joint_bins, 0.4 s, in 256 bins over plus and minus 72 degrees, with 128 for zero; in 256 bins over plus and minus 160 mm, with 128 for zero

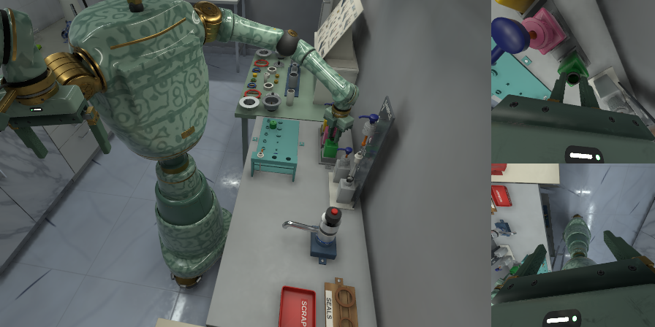R joints 158 78 -118 124 -118 147 -144, 279 -361 522, 0 0 -100, -72 -69 0, 110. L joints 65 51 -82 61 105 -82 104, 504 448 120, 1 0 -100, 94 -33 0, 25. Torso joints 457. Base. Camera 782 -453 880, -44 53 -72, 78 63 -1

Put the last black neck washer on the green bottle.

128 128 128 128 128 128 128 255 128 128 128 128 128 128 128 82 128 128 128 128
